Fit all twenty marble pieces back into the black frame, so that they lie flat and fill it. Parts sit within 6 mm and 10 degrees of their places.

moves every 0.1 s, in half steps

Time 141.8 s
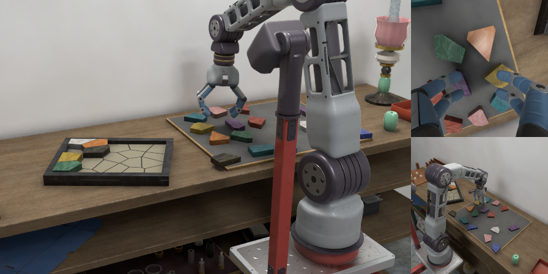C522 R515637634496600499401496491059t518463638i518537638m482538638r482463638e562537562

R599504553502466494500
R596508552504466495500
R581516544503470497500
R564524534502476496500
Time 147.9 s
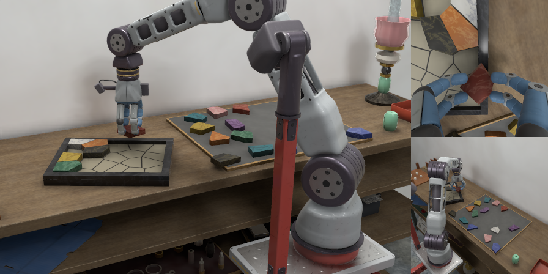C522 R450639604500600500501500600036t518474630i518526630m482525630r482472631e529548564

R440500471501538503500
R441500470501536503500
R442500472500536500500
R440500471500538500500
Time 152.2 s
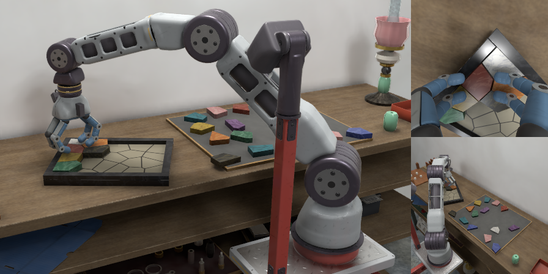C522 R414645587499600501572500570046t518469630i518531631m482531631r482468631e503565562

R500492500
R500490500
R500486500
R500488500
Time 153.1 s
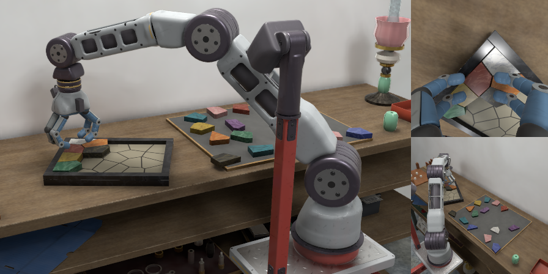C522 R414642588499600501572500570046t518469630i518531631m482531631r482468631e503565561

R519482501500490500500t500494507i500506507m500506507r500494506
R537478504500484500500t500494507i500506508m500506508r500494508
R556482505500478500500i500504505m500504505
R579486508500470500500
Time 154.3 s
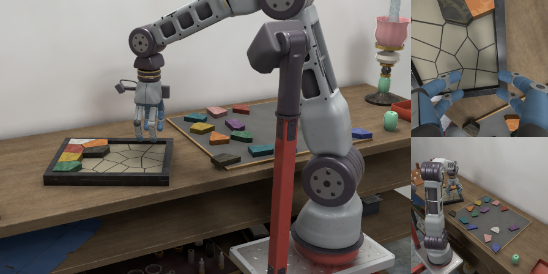C522 R467637593499600500509500600061t519461640i518539639m482538639r482462639e543540556

R599498510501462498500
R599500510498462499500
R599498512498462499500
R599498512501464498500
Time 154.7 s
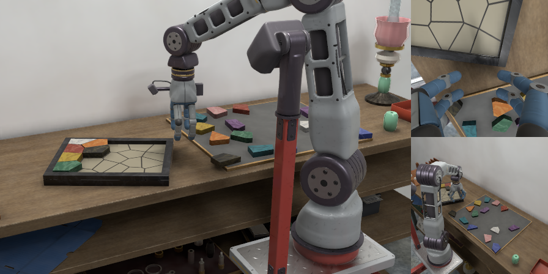C522 R489637595499600500481500598061t519461640i518539639m482538639r482462639e559536551

R599498510501464498500
R599498510501462498500
R599498512500462500500
R599498510500462500500
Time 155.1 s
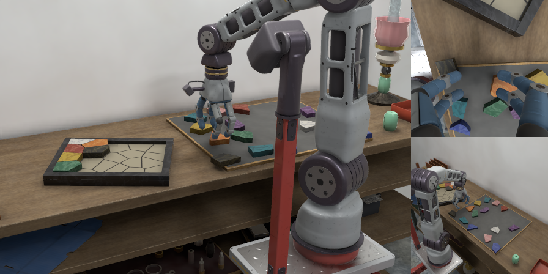C522 R508637597499600500458500591061t519461640i518539639m482538639r482462639e572535543

R601500511501462498500
R601500511501462498500
R599498512501462498500
R599498512501462498500
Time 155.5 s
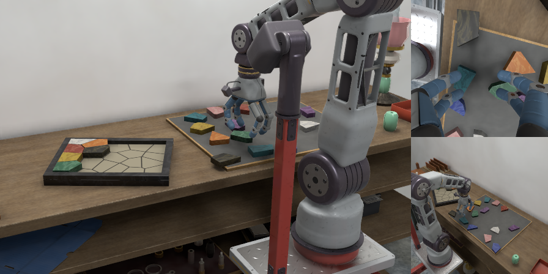C522 R532637599499600500431500573061t519461640i518539639m482538639r482462639e581535532

R601500513501462498500
R601504513501462498500
R597508511503464499500
R582516510503468499500
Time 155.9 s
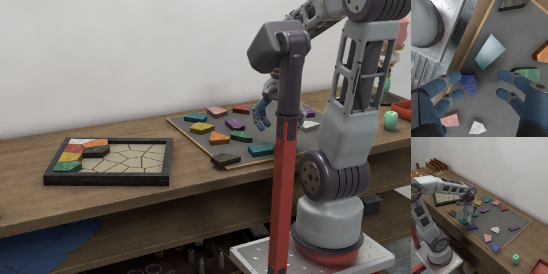C522 R553638601499600500414499552061t519461640i518539639m482538639r482462639e582536522

R566524507501472498500
R541526506501480498500
R518522503501488498500
R504514500
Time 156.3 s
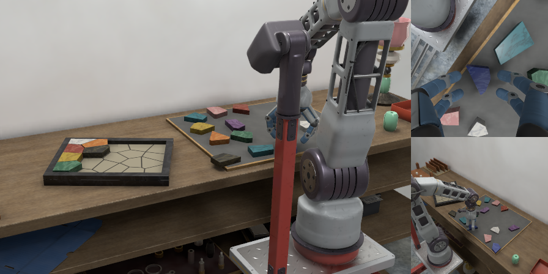C522 R560643602500600500408500540061t519461640i518539639m482538639r482462639e579536522

hold
hold
hold
R500514500t500504495i500496495m500496495r500503495
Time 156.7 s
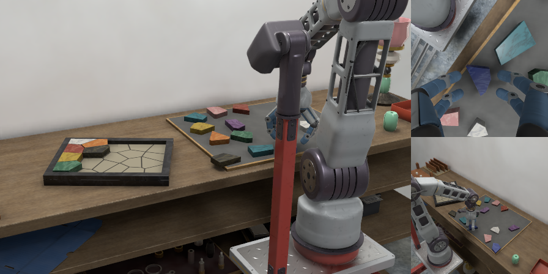C522 R560644602500600500408500540061t519461640i518539639m482538639r482462639e579536522

R500528500t500505493i500495493m500495493r500505493
R500532500i500495493m500495493r500504493
R500526500t500502497i500495496m500496496r500504496
R500516500i500495498m500495498r500505497
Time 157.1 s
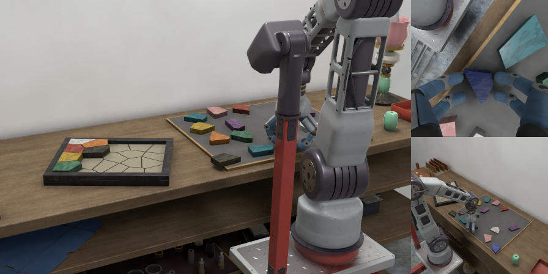C522 R560650602500600500408500540048t519467632i518531631m482531631r482468631e578536526

Rt500501498i500496499r500505499
Rt500502499i500495500m500495500r500504500
Rt500504499i500495500m500495500r500505500
Rt500504500i500495500m500495500r500505500
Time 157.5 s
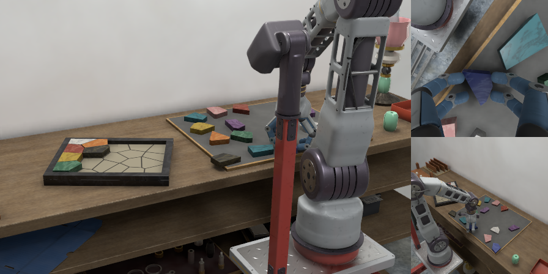C522 R560650602500600500408500540042t519469631i518527631m482526631r482473631e578535527

Rt500499500i500499500m500495500r500505500
Rm500495500r500505500
Rm500495500r500505500
Rm500495500r500505500
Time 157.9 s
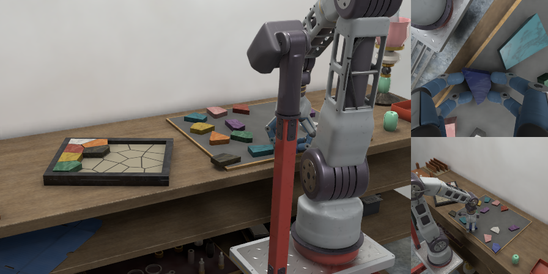C522 R560650602500600500408500540042t519468631i518526631m482520631r482480631e578535527

Ri500501500m500495500r500505500
Rt500500501i500499500m500499500r500501500
Rt500504500i500493498m500494497r500506497
Rt500508498i500487495m500488494r500511494
Rt500510496i500485493m500485491r500515491
Rt500509497i500487494
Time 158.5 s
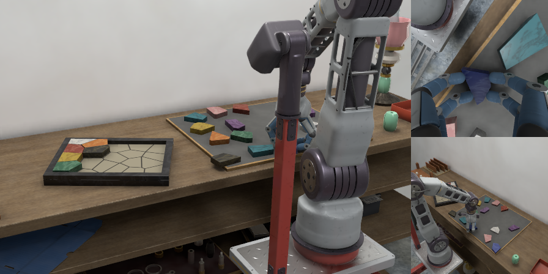C522 R560650602500600500408500540038t519470631i518523630m482519631r482481631e578535527

hold
Rr500515492
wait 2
R500496500
R500490500
R498474499502502501500
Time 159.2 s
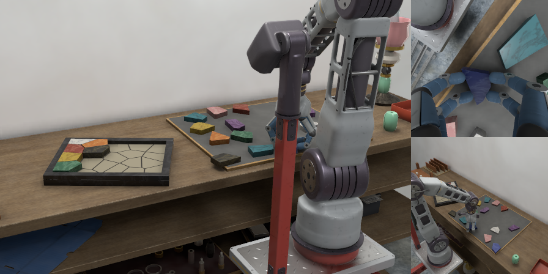C522 R560650602500600500408500540037t519470632i518523630m482519631r482481631e579536526

R490460498500506500500
R465456490500514500500
R434462482500524500500
R409474474500530500500
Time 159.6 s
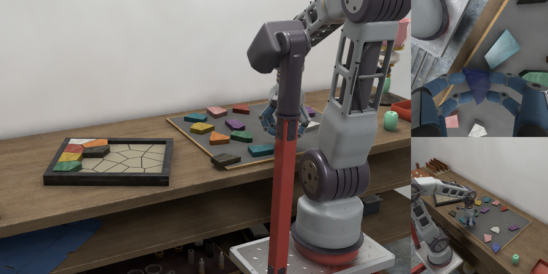C522 R555642601501600501412500547037t519470632i518523630m482519631r482481631e582536522

R396488469498534499500
R391496466497536501500
R391500466499536502500
R390502468499536502500
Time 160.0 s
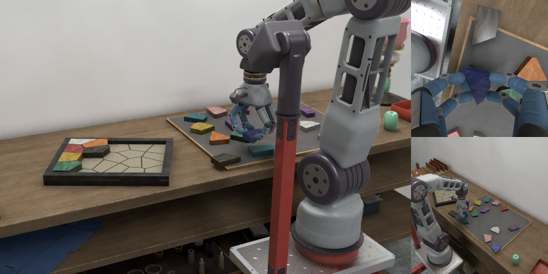C522 R530639594501600501429500570037t519470632i518523630m482519631r482481631e585535530

R388502468499536502500
R388502468499536502500
R388502468499536502500
R390502468499536502500
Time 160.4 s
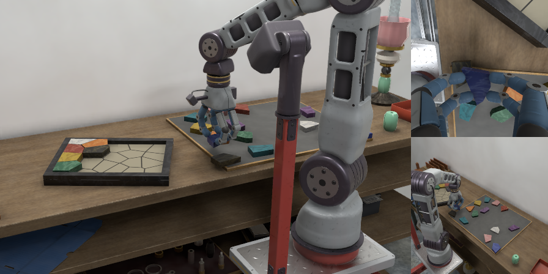C522 R507639587501600501450500586037t519470632i518523630m482519631r482481631e575534540

R390502468499536502500
R390502468499536502500
R388502468499536502500
R388502468499536502500
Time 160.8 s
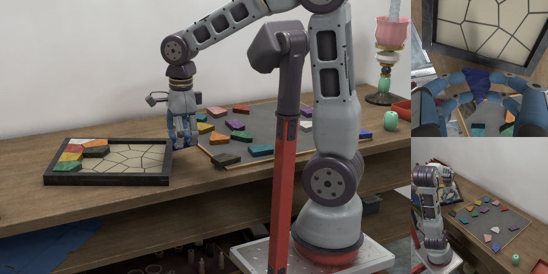C522 R483639580500600501474499597037t519470632i518523630m482519631r482481631e560536547

R389504470499536502500
R389502470499536502500
R390502468499536502500
R392504467500536500500
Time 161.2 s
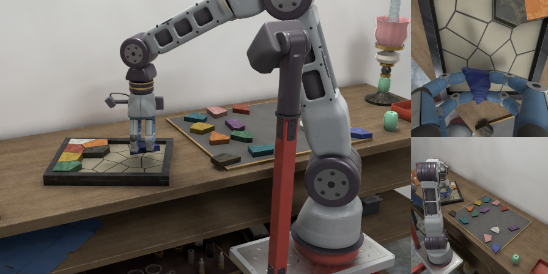C522 R462639574500600501498499600037t519470632i518523630m482519631r482481631e542540550

R395504471500534500500
R407506473501530503500
R425510478501524503500
R450514486499518502500
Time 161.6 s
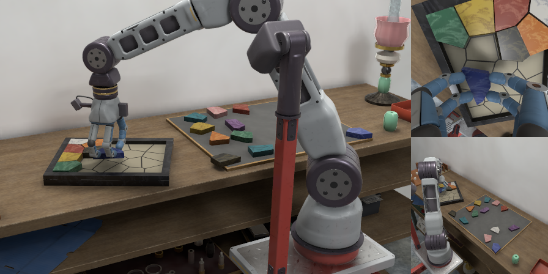C522 R439640567500600501524499597037t519470632i518523630m482519631r482481631e526547550

R471514492500512500500
R489508495
hold
R502498501499500502500
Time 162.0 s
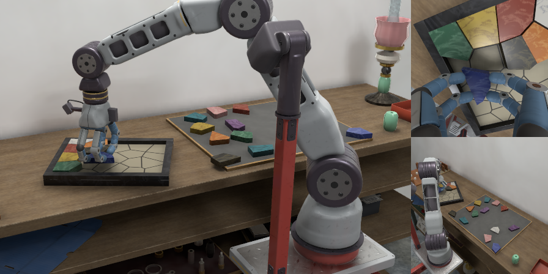C522 R435642566500600501529499596037t519470632i518523630m482519631r482481631e522549550

hold
R500502500t500507497i500490496m500489495r500512494
R499514502t500502499i500497499m500496498r500504498
R499526502t500500501i500501500m500501500r500499500
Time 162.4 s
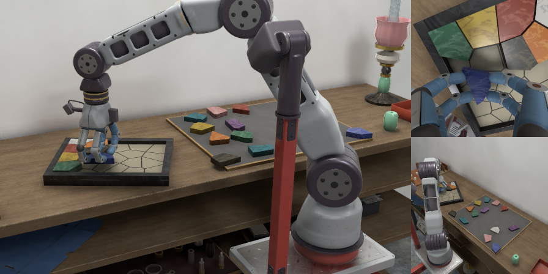C522 R435643566499600501529499596038t519470632i518523630m482519631r482481631e522549550

R499524502t500499501
R500514500t500498502m500502500
R500506500t500494506i500507500m500507500r500493500
R500502500497500501500t500493508i500509502m500512500r500488500
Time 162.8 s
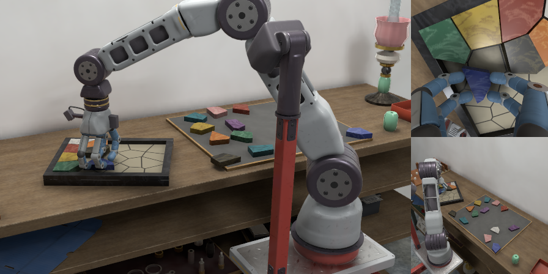C522 R435647567499600501529499596043t519467635i518526630m482521631r482479631e521550551

R499498502492500503500t500495505m500512502r500488502
R499494502485500505500t499498501
R497492497480510507500t499499498r500496501
R496492490482520508500t500502496
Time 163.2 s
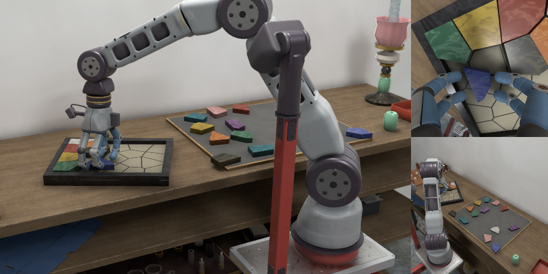C522 R435646566497600493530508595054t519462640i518533632m482533633r482468633e522549553

R495494491490528504500
R496498494496532500500t500503496
R492500493498522499500t500503497
R488500487t500502497
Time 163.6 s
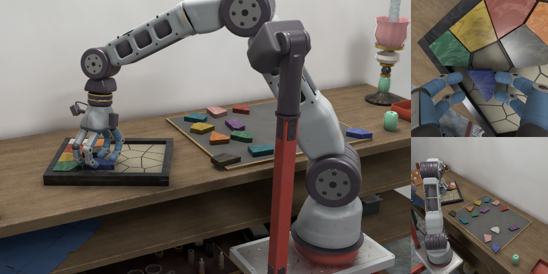C522 R434645564492599487548515586052t519465635i518533632m482533633r482467633e523549553

R484500481
R479500477
R480500475
R482502475
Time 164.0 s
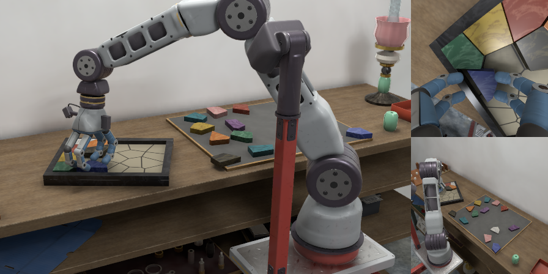C522 R430645560492599487549515586050t519467632i518533632m482533633r482467633e520550551

R484502481
R488500487
R492500493
R495500496
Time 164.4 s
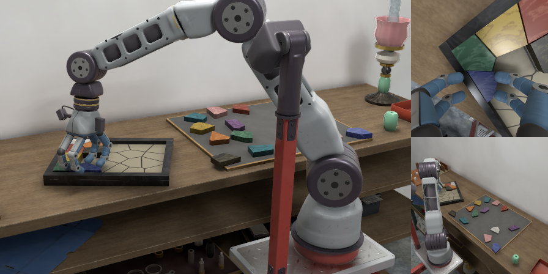C522 R427645556492599487549515586050t519467632i518533632m482533633r482467633e518551550

hold
hold
hold
R501496503t500498502i500503504m500503503r500497503
R503490503
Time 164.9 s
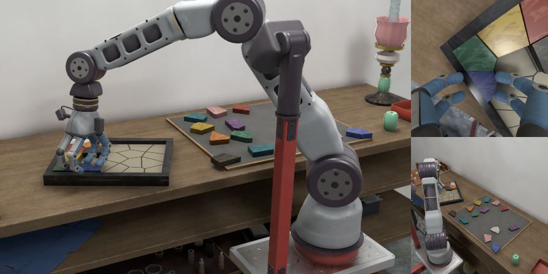C522 R427645556492599487549515586051t519466633i518533632m482533633r482466633e518551550

R504476506t500499502
R507464509500502500500r500500501
R523464533502506501500
R543474559503508499500
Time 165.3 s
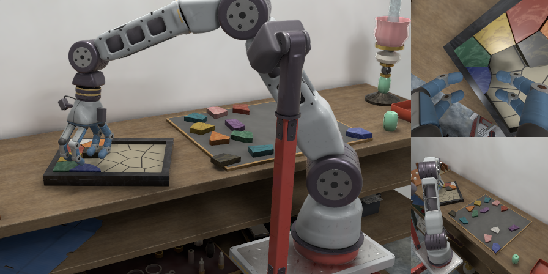C522 R429639560491599488551515585055t519465635i518536636m482536636r482464636e522549551

R557486577503512497500t500499501
R562494586503514497500
R566496592503514497500
R568498594503512497500
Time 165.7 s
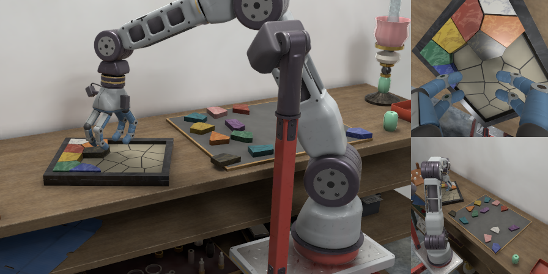C522 R442637578492599491559512580056t519464636i518536636m482536636r482464636e531545555

R566500592503512497500
R566500592503514497500
R566500592503514497500
R566500592503514497500
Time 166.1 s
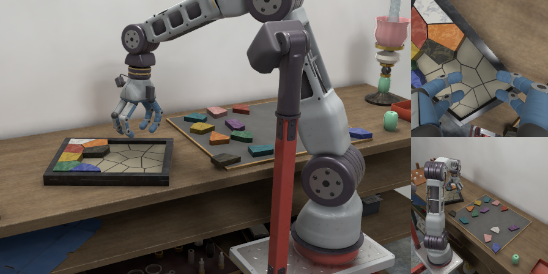C522 R457637598493599493567510574056t519464636i518536636m482536636r482464636e539543560

R566500592503514497500
R566502592503514497500
R566500592503512497500
R566500592504512495500
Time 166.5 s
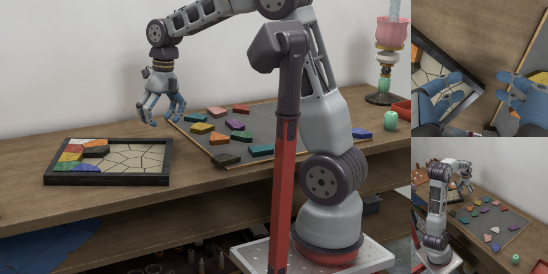C522 R471637617494600496574508567056t519464636i518536636m482536636r482464636e544542566

R566500592504514495500
R567500590503514497500
R569500591503514497500
R566500592502514496500
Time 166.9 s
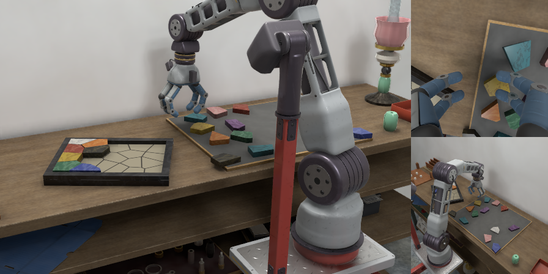C522 R486637637496600498581505559056t519464636i518536636m482536636r482464636e547543573

R566502592502514496500
R566502592504514495500
R566504592504512495500
R563508588502512496500
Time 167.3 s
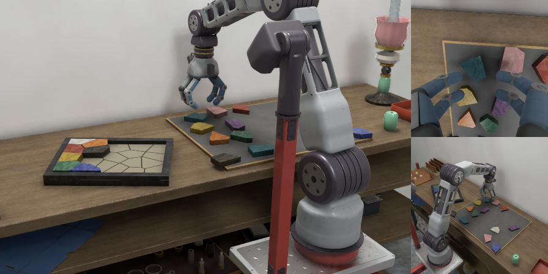C522 R499637654498600500586502552056t519464636i518536636m482536636r482464636e549546582

R555518576502512496500
R545526559503510497500
R527528535503506499500
R511524515501504498500
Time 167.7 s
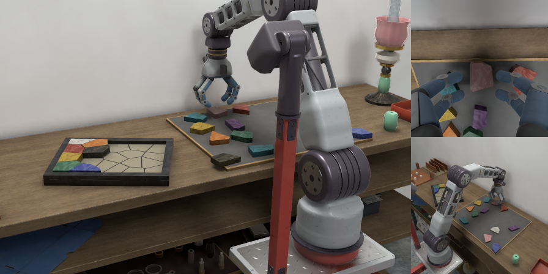C522 R510641669500600500590500545056t519464636i518536636m482536636r482464636e550550591

R502516505
hold
hold
R501494498502504501500t500502498i500498498m500498498r500502498
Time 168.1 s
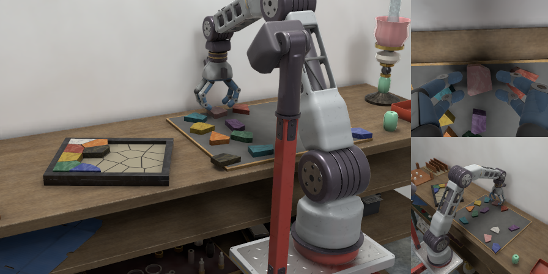C522 R511644671501600500590499544056t519464636i518536636m482536636r482464636e549551592

R501490498499508502500t500505495i500495495m500494495r500505495
R500490500499514502500r500505495
R502498501499522502500i500497497
R503498499498530504500t500501499
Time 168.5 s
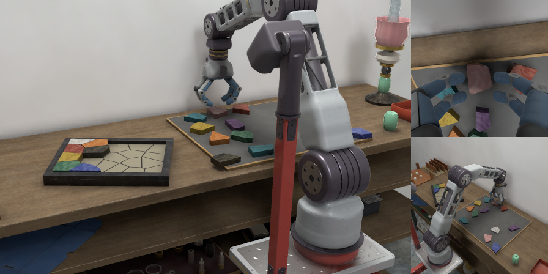C522 R511642670499600501593500536046t519469631i518531631m482531631r482469631e550550591

R503500497498536506500
R502500496500538506500t500499502i500496499m500496499r500504499
R502500496500538504500t500498501i500499500m500499500r500501500
R503500497500538504500t500499500i500499500m500499500r500501500
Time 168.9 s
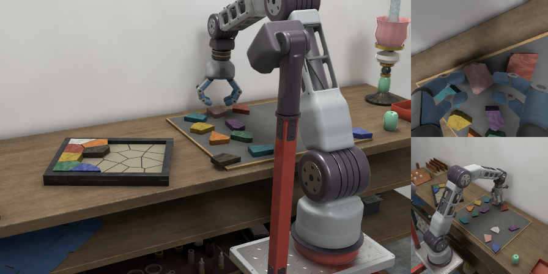C522 R511642670495600501600505507044t519468632i518528630m482529630r482472630e552549590

R503500497500538506500t500502498i500501500m500501500r500498500
R503500497500538506500i500501500m500501500
R503502499500538504500
R503504497500538504500i500501500
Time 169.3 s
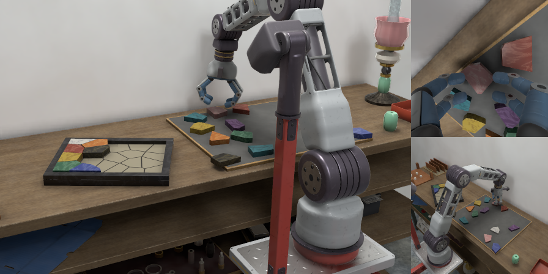C522 R512642669491600503597509478043t519470630i518529631m482529630r482470630e553548588

R502502496502538505500
R501502498502538505500
R501504498503536503500
R501504498503536503500
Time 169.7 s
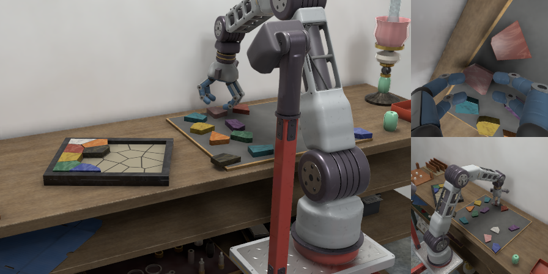C522 R512643669489599507587513452044t519470630i518530631m482530630r482470630e555547586

R501502498503536503500
R500502500503534503500
R500504500503528503500
R500502500501518503500
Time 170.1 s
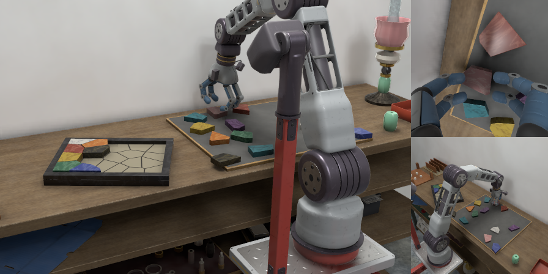C522 R512644669488599512572517433044t519470630i518530631m482530631r482470630e555545584

R500502500502510501500
R500500500502506501500
R500500500500502500500
hold
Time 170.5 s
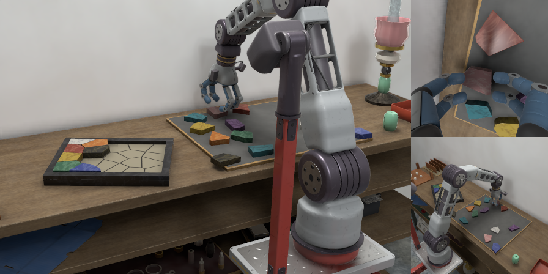C522 R512644669488598514568518429044t519470630i518530631m482530631r482470630e555545583

hold
R500486500t500497502i500503502m500504502r500497502
R500474500500498500500t500493507i500507507m500507507r500494507
R500478500498490499500t500490511i500508510m500508510r500491511
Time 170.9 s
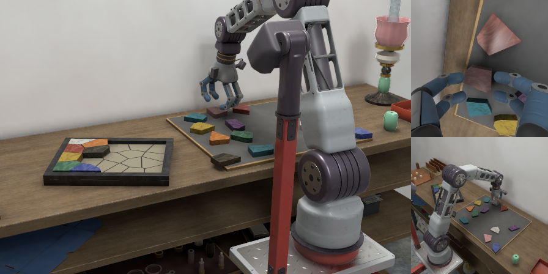C522 R512642669489598513569518429047t519468632i518532632m482532632r482468631e556545582

R499492502499478497500t500492511i500506510m500506510r500492511
R498500504497468497500i500506508m500506508r500494508
R498500504497464497500t500497504i500504504m500504504
R498500504497462497500t500496502
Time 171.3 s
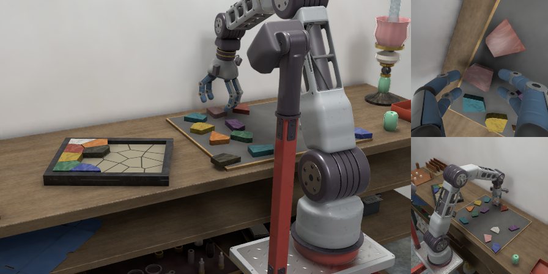C522 R512640669489599510580515442067t519459644i518542644m482542644r482457644e555546584

R497500503498462495500t500499500
R497500503498462495500t500501499
R497500503498462495500t500501499
R497502503498460495500
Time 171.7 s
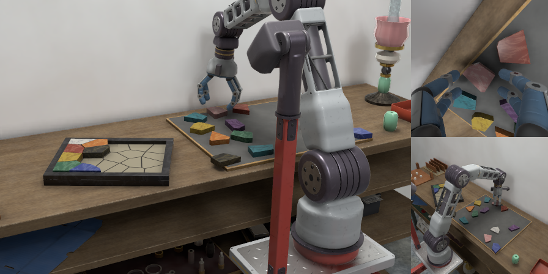C522 R511640670491599504595510471069t519458645i518543645m482543645r482457645e554548587

R497502503498460495500
R499502502500462496500
R499502502500462496500
R497504501500462494500
